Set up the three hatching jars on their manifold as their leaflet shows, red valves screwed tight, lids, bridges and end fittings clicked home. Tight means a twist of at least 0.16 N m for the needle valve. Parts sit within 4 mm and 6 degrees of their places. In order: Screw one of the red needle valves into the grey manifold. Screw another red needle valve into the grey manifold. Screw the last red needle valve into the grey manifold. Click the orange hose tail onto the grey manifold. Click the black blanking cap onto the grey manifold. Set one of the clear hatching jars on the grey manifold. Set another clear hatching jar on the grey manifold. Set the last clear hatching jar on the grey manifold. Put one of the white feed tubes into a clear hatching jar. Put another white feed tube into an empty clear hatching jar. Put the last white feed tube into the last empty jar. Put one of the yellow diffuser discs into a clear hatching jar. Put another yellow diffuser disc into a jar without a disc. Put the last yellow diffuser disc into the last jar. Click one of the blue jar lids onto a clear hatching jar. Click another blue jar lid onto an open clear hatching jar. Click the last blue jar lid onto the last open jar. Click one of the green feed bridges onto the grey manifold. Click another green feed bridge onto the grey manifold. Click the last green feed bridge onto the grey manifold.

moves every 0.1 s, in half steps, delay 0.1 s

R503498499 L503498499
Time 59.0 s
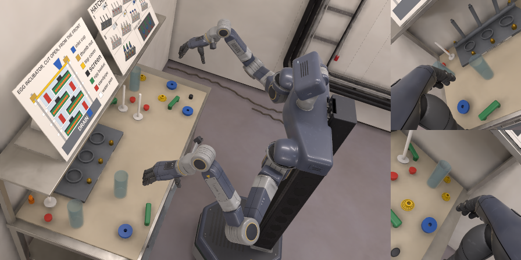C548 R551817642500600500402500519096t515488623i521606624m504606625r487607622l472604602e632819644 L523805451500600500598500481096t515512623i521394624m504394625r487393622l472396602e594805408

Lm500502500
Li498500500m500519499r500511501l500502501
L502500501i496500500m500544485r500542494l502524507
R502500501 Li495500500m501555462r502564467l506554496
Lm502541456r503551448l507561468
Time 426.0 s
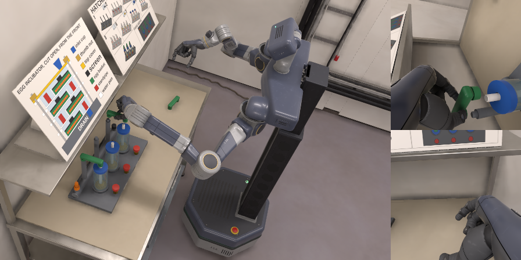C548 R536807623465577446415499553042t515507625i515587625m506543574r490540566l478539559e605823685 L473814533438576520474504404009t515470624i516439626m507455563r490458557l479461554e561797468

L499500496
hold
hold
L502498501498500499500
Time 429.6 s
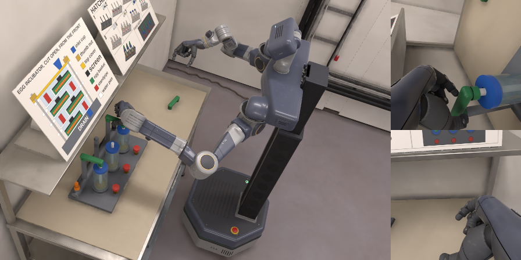C548 R536807623465577446415499553042t515507625i515587625m506543574r490540566l478539559e605823685 L472820532439577520470502405020t515477625i516428626m506457574r490460566l478461559e560800469

hold
L504498501
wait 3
L504496499498498499500
hold
L503496499
hold
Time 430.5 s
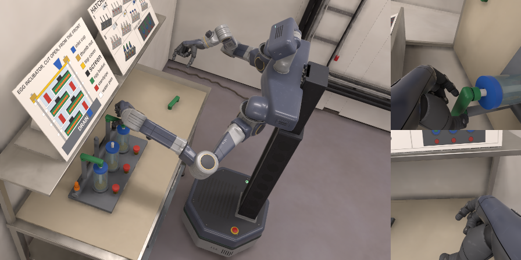C548 R536807623465577446415499553042t515507625i515587625m506543574r490540566l478539559e605823685 L472820532439577519471501404020t515477625i516428626m506457574r490460566l478461559e560799469

hold
Lt500495500i499506500
Lt500494500i499507500
Lt500494500i500507500
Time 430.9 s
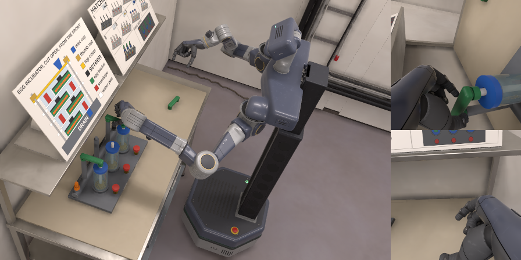C548 R536807623465577446415499553042t515507625i515587625m506543574r490540566l478539559e605823685 L472820532439577519471501404017t515475625i515431626m506457574r490460566l478461559e560799469

Lt500495500i501508500
Lt500495500i501508500
Lt500499499i500504499
Lt500493498i501508497m500500499r500500499
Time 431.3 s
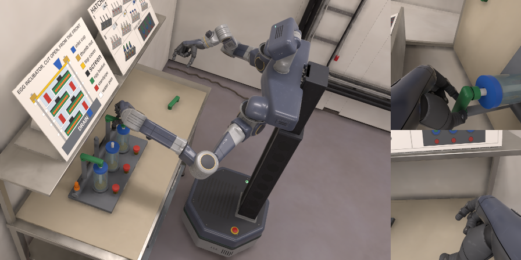C548 R536807623465577446415499553042t515507625i515587625m506543574r490540566l478539559e605823685 L472820532439577519471501404009t515471625i515437627m506457574r490460566l478461559e560799469

Lt501486496i502514495m500500497r500500497l501500497
Lt502481494i503517494
Lm500500497r500500497
Lt502481494i503518494m500500497r500500497l501500497
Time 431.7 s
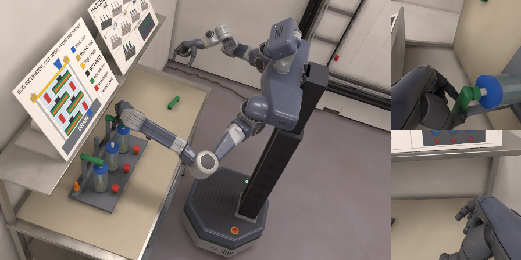C548 R536807623465577446415499553042t515507625i515587625m506543574r490540566l478539559e605823685 L472820532439577519471501404008t515470624i516439626m506456571r490460563l479461557e560799469

Lm500500497
Lm500500497r500500497
Lm500500497l501501499
Ll501501500
Lm500500499
hold
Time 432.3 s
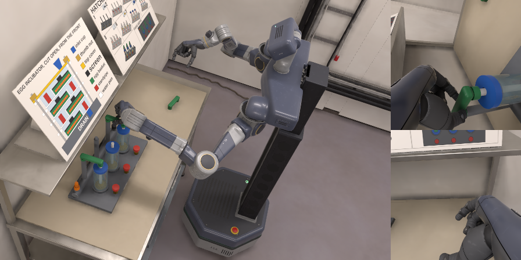C548 R536807623465577446415499553042t515507625i515587625m506543574r490540566l478539559e605823685 L472820532439577519471501404008t515470624i515439626m506456567r491460560l480462554e560799469

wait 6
L504500501t501488497i502513496m500500507r499500505l499499504
L504502501502498501500t502476492i504525490m500500504r499499503l499499502
Lt504466485i507534483m500500499r499498499l500499500
L503506499m500500497r500500497l501499498
L503512499503498499500i502534482m500500497r500500497l501499498
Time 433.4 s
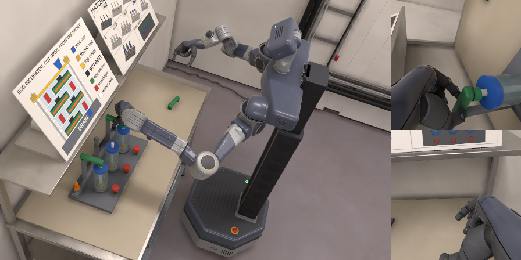C548 R536807623465577446415499553042t515507625i515587625m506543574r490540566l478539559e605823685 L472820532439577519472502404007t515469624i518439626m506456569r490459561l479461556e561800469

L503512499503496499500m500500497r500499497l500499498
L502516501503494499500t507466485r500499497l500500498
L500520500503494497500
L500522500503496497500t509467485m500499497r500499498l500499498e503506499
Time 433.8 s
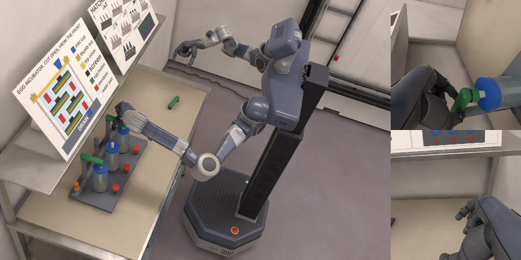C548 R536807623465577446415499553042t515507625i515587625m506543574r490540566l478539559e605823685 L473821532438576519475505403006t511469624i515439626m507456566r490458558l479460553e562802468

L498522499
L498522499499498497500
Lt508467486r500499499l500499499
L498514499497504497500
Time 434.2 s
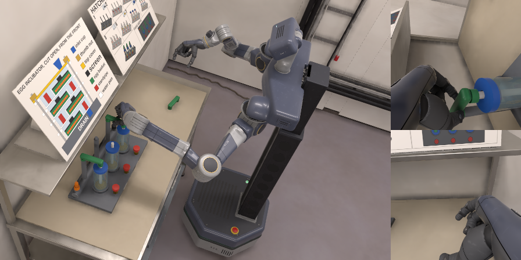C548 R537807623465576446415499553042t515507625i515587625m506543574r490540566l478539559e605823685 L473821532438576519477506403007t511469623i515439626m507455563r490458556l478459551e563802467

L498508499494506498500
L498508499
L500508500
L500508500498502499500
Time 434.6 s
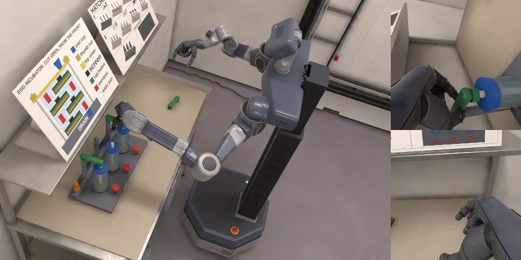C548 R536807623465577446415499553042t515507625i515587625m506543574r490540566l478539559e605823685 L473821532439576520475505403007t512469624i515439626m507455563r490457556l478458551e562801468

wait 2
L500508500t504474491i505526489
L500506500498502499500t501491498i501509497
L500500500496504501500t500501500i500499500
L500494500494506500500t500502500i500498500
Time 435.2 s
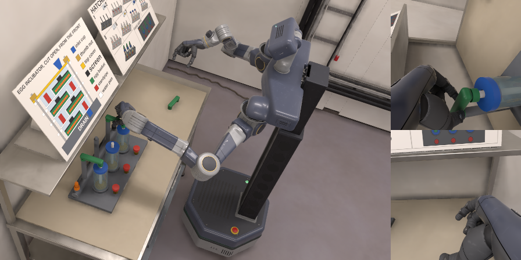C548 R536807623465577446415499553042t515507625i515587625m506543574r490540566l478539559e605823685 L473821532439576520474504404008t512470624i515439626m507455563r490457556l478458551e562801468

L500494500496504501500t500503500i500497500
Lt500504500i500497500
Lt501504500i499495500m500501505r500502504l500502504
Lt502501500i500497499m500501504r500501503l500501503
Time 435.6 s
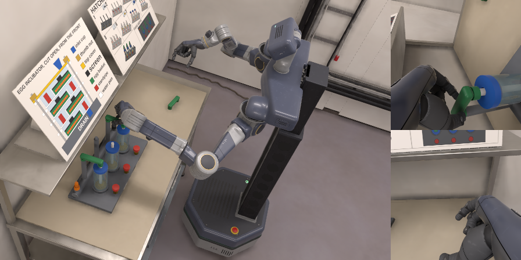C548 R536807623465577446415499553042t515507625i515587625m506543574r490540566l478539559e605823685 L472820532439577519471501404013t512473624i515435626m507455563r490457556l478458551e561799469

Lt503494500i501507499m500501510r500502510l501502508
Lt502494500i500506500
Lt501495500r500501506
Lt501499500
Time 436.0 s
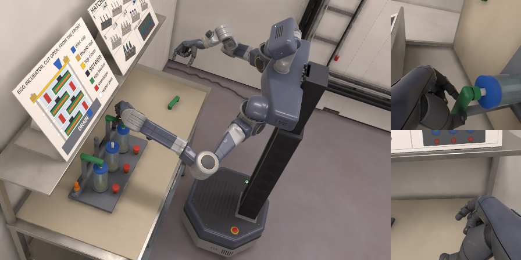C548 R536807623465577446415499553042t515507625i515587625m506543574r490540566l478539559e605823685 L472820532439577519471501404010t514471624i515437626m507457572r490460565l479461558e561799469

Lt501493498i501507497m500500499r500500499l500500499
Lt501488497i502513496m500500497r500500497l500500497
Lt501486496i502514495l501500497
Lt501486496i502514496m500500497r500500497
Lm500500497r500500497l501499498
Lm500500497l500500498
Lm500500497r500500497l500500498
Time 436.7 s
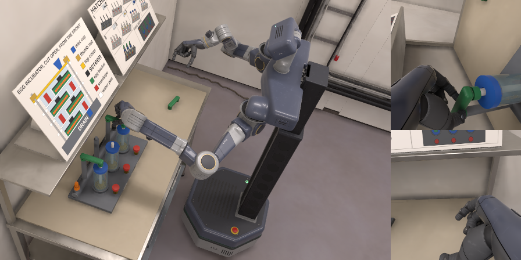C548 R536807623465577446415499553042t515507625i515587625m506543574r490540566l478539559e605823685 L472820532439577519471501404008t515470624i515438625m507456569r490460562l479460556e561799469

Lm500500497r500500497l500500498
hold
L504496501m500500497r500499497l500499498
hold
L502494501
Lm500499498r499499499l500499499
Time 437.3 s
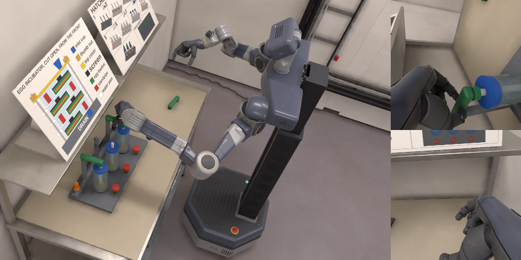C548 R536807623465577446415499553042t515507625i515587625m506543574r490540566l478539559e605823685 L472820532439577519471501404008t515470624i515438625m507456564r491459557l479459552e561799469

hold
L504494501
Lr500499499
hold
L504498501
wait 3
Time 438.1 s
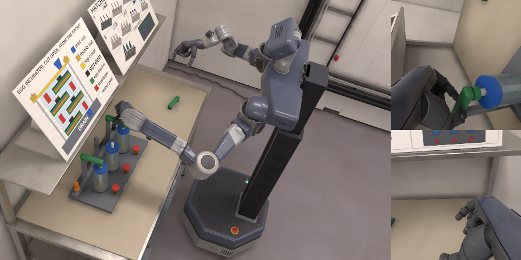C548 R536807623465577446415499553042t515507625i515587625m506543574r490540566l478539559e605823685 L472820532439577519471501404009t515470624i515438625m507455563r490458556l478458551e561799469

Lt500488497i502512496
L504496501t500495499i501505499
L502494501t500501500i500499500
Lt500502500i500498500
Lt500503500i500497500
Lt500504500i500496500
L504498499t500507500i500492500m500501504r500500503l500501501
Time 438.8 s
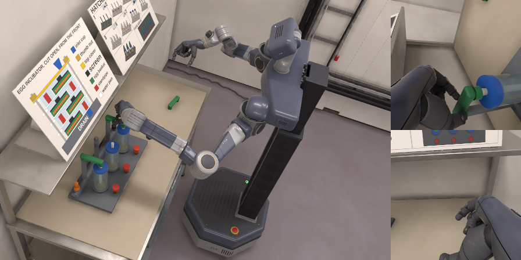C548 R536807623465577446415499553042t515507625i515587625m506543574r490540566l478539559e605823685 L472819532439577519471501404012t515473624i515436626m507455563r490458556l478458551e560799469

Lt500505500m500501506r500501504l501502505
Lm499500507r500503504l500501504
Lm499500506r500501505l500501503
Lm499500505l500500502
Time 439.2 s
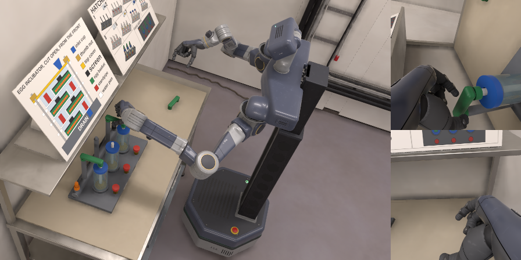C548 R536807623465577446415499553042t515507625i515587625m506543574r490540566l478539559e605823685 L472819531439577519471501404021t515478624i515428626m507456568r490459560l479460555e561799469

Lm500500502r500500504
L502496501m500500502r500500502l500500502
L505484504m500500502r500500502
L510470508501498496500r500500502l500500502
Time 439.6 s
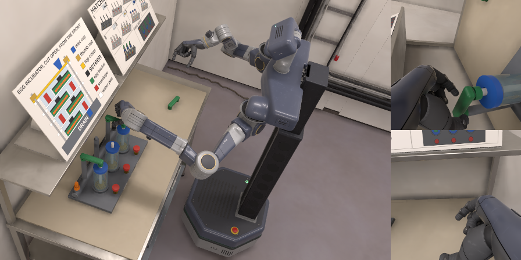C548 R536807623465577446415499553042t515507625i515587625m506543574r490540566l478539559e605823685 L472819531439577519471501404022t515479624i516427626m506456572r490460564l478460557e561799469

L519464517503492491500
L528464529505486485500l501500501
L535474540507482479500e498474499
L539490546509480476500e501476498
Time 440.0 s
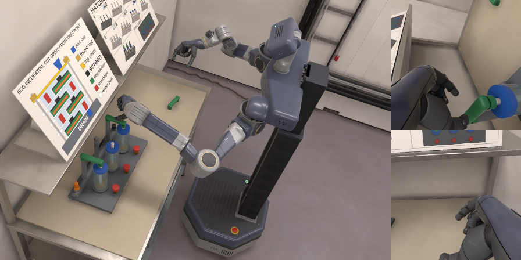C548 R536807623465577446415499553042t515507625i515587625m506543574r490540566l478539559e605823685 L476812535443580518477505403022t515479624i516427626m506456574r490460566l478460559e560795469

L541504551511480474500l500501501e503486497
L543516553512478472500
L543524553512478472500
L543528553512478472500
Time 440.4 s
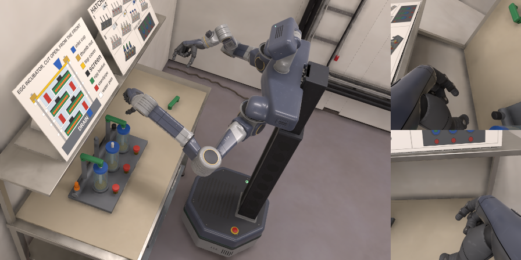C548 R536807623465577446415499553042t515507625i515587625m506543574r490540566l478539559e605823685 L485813546457589516495515401022t515479624i516427626m506456574r490460566l478461560e561792468

L543530553512478472500e497498503
L542532555512478472500e495496502
L543534553512478472500e494496504
L543534553512478472500e494498504
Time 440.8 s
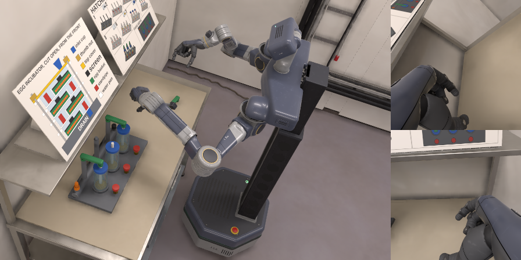C548 R536807623465577446415499553042t515507625i515587625m506543574r490540566l478539559e605823685 L494821558474595518515523404022t515479624i516427626m506456574r490460566l478461560e561791468

L543534553512478472500e491496507
L543534553512478472500e487490512
L543534553512478472500
L543536553512478472500
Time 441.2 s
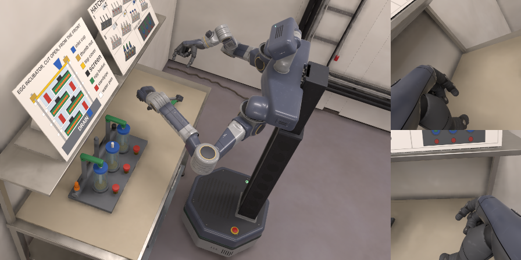C548 R536807623465577446415499553042t515507625i515587625m506543574r490540566l478539559e605823685 L503829570491597524536526410022t515479624i516427626m506456574r490460566l478461560e559790469

L543536553512478472500
L543536551512478472500e479476522
L543536551512478472500e478470526
L543536551512476472500e473472535
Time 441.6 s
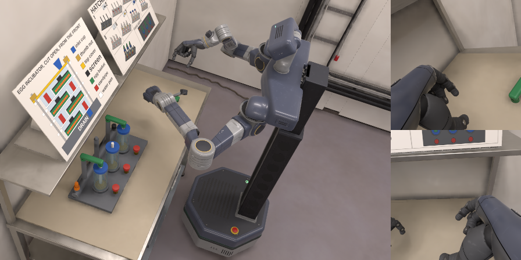C548 R536807623465577446415499553042t515507625i515587625m506543574r490540566l478539559e605823685 L513837582506594532555524420022t515479624i516427626m506456574r490460566l478461560e556786473

L543536553510476472500
L543536553512478472500
L543538551512478472500
L546538550512478472500
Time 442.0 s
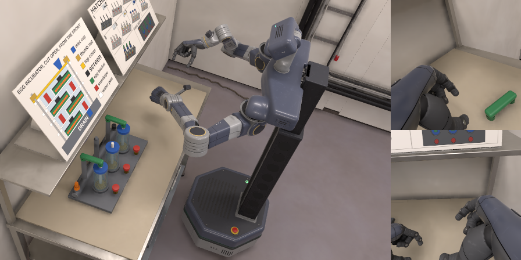C548 R536807623465577446415499553042t515507625i515587625m506543574r490540566l478539559e606823685 L522845593519589542572517433022t515479624i516427626m506456574r490460566l478461560e549780482

L543534547511478474500
L534530542511478476500
L528524533507484481500
L521518524505488487500
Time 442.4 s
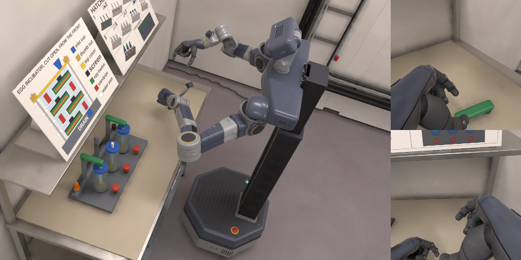C548 R536807623465577446415499553042t515507625i515587625m506543574r490540566l478539559e606823685 L531852604528580553584506446022t515479624i516427626m506456574r490460566l478461560e546798486

L512508513
hold
L503498499500500500500
hold
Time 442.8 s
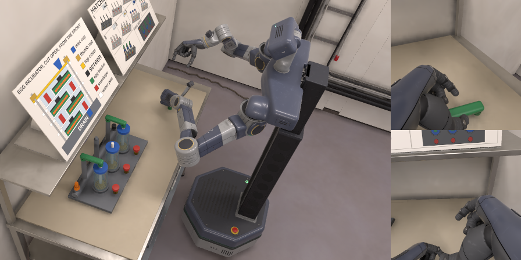C548 R536807623465577446415499553042t515507625i515587625m506543574r490540566l478539559e606823685 L534855608530577556587502451022t515479624i516427626m506456574r490460566l478461560e546807488

L502500501t500497500i499503500
L504516506t500495500i499506500e497510508
L506536513t500495500e499530515
L508542513501500498500t500495500i500506500e503540516
L507534511t500496500i501507500e504534512
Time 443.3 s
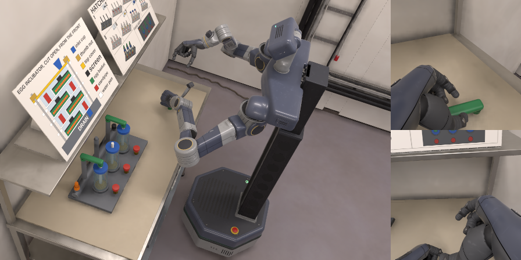C548 R536807623465577446415499553042t515507625i515587625m506543574r490540566l478539559e605823685 L534858609530577556587502451016t515475624i515432626m506456574r490460566l478461560e546810489

L506518506t500496500i501507500e502518507
L504506501t500496500i501507500e501508503
Lt500498500i500504499
Lt500492497i501510496m500500498r500500498l501499498
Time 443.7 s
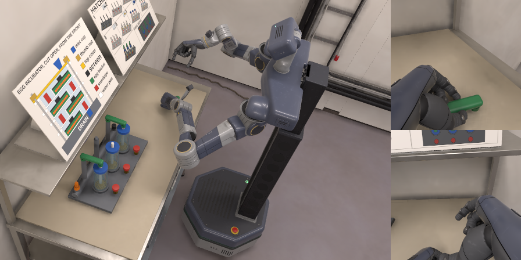C548 R536807623465577446415499553042t515507625i515587625m506543574r490540566l478539559e605823685 L535863611531576557587501451010t515471625i516437626m506456574r490460566l478461560e547815491

Lt501485495i502516494m500500497r500500497
Lt502483494i503517493l501500497
Lt501484495i502515495m500500497r500500497l501500497
Lt501488497i502512497m500500497r500500497
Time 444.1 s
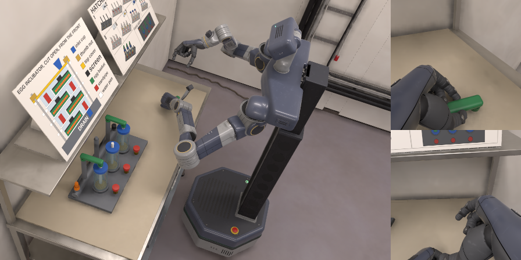C548 R536807623465577446415499553042t515507625i515587625m506543574r490540566l478539559e605823685 L535863611531576557587501451008t515471624i515439625m506456572r490460564l479461558e547815491

Lm500500497r500500497l500500498
Lt500492498i501508498m500500497r500500497l500500498
Lm500500497l501501499
hold
hold
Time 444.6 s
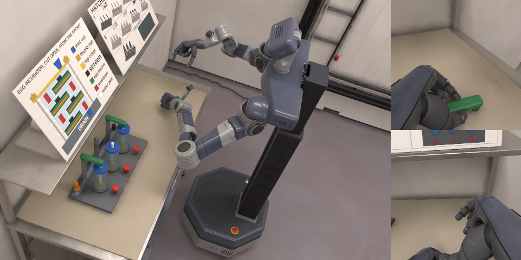C548 R536807623465577446415499553042t515507625i515587625m506543574r490540566l478539559e605823685 L535863611531576557587501451009t515471624i515439626m506456567r490460560l479461554e547815491

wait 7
L503480499
L501462496e492472499
L494460487502494501500e498474489
L486466474502486501500
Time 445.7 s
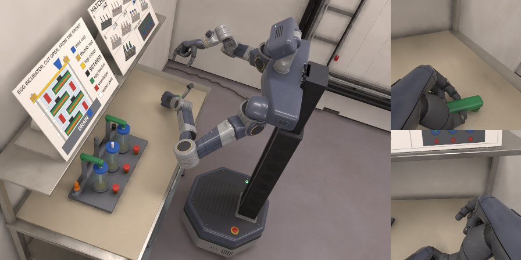C548 R536807623465577446415499553042t515507625i515587625m506543574r490540566l478539559e605823685 L535859611531577557587501451009t515471624i515439626m506456566r490460560l480461554e546812490

L474464453500478500500
L463458436500472500500
L458454428500466500500e535492451
L455450423500464500500e536488451
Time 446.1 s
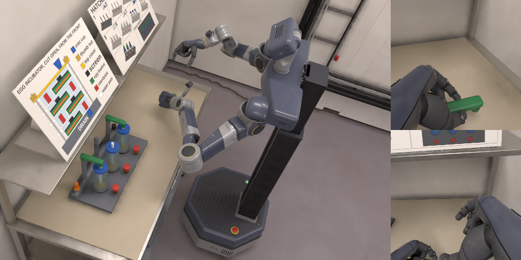C548 R536807623465577446415499553042t515507625i515587625m506543574r490540566l478539559e605823685 L529851601522576561594502465009t515471624i515439626m506456566r490460559l480461554e551811482

L454450422502462501500e535484455
L454450422502462501500
L453450424500462500500
L453450424500462500500e525476471
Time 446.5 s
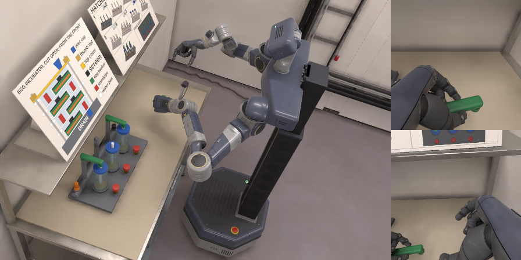C548 R536807623465577446415499553042t515507625i515587625m506543574r490540566l478539559e605823685 L518841585503576565600502493009t515471624i515439626m506456566r490460559l480461554e559808472

L454450422500462500500e522468474
L454450422500464500500e520472480
L453450424500464500500e517476483
L452450426500462500500e511474487
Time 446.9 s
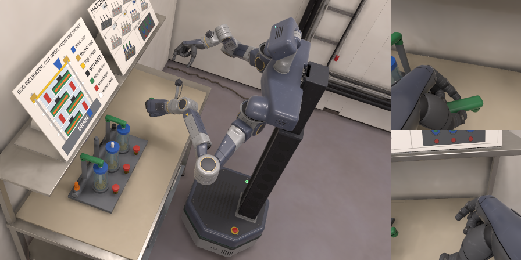C548 R536807623465577446415499553042t515507625i515587625m506543574r490540566l478539559e605823685 L506830567485575564598502521009t515471624i515439626m506456566r490460559l480461554e565802466

L452452426500462500500e508470490
L454452426500462500500e505470493
L454452426500462500500e501468496
L452454426500462500500e496468501
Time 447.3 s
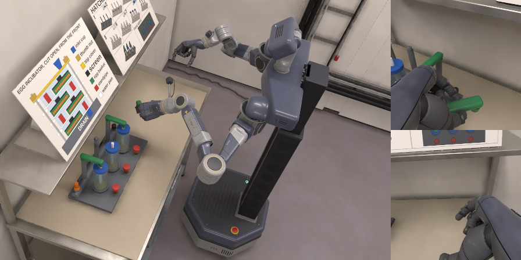C548 R536807623465577446415499553042t515507625i515587625m506543574r490540566l478539559e606823685 L495819550468575557588501548009t515471624i515439626m506456566r490460559l480461554e567796464

L452458426500462500500e495472502
L452462426500462500500e491474507
L452472426500462500500e488478511
L452486426500462500500e488484509
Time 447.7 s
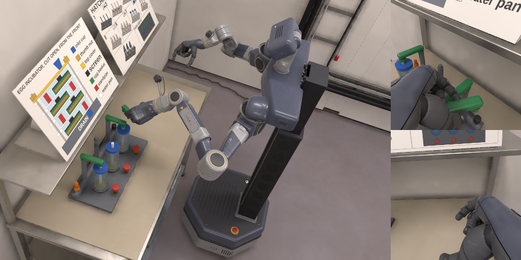C548 R536807623465577446415499553042t515507625i515587625m506543574r490540566l478539559e605823685 L484810533453575546571501571009t515471624i515439626m506456566r490460559l480461554e567790464

L450500425498462499500e482488515
L450510425498462499500e479498516
L455518431498464499500e479502516
L461522437499468497500e479502516
